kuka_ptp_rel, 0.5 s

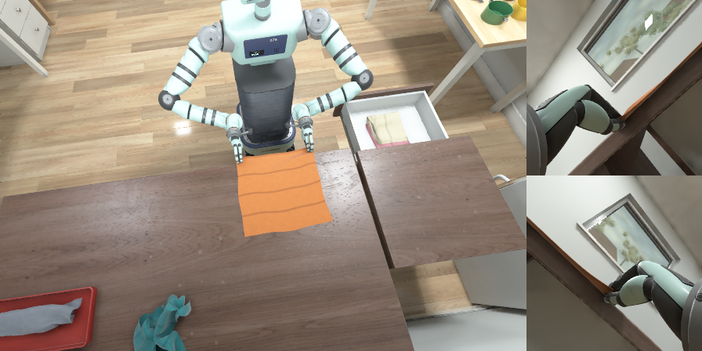R joints 60 61 -76 118 -18 -95 139, 599 -189 806, 88 -1 -48, 48 -1 88, 0, tips 12 33 106, 18 43 106, 2 44 107. L joints 72 50 -86 114 -8 -107 143, 601 111 807, 88 -1 -47, -47 1 -88, 0, tips 12 -31 105, 14 -40 105, 3 -39 106. Torso joints 121. Base. Camera 1089 -127 1756, -39 2 -92, 16 99 -4

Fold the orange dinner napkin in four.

R: PTP_REL {A1 0.92, A2 1.21, A3 1.09, A4 2.25, A5 2.81, A6 0.41, A7 -2.37}
L: PTP_REL {A1 0.98, A2 1.08, A3 1.37, A4 2.12, A5 2.75, A6 0.68, A7 -2.18}
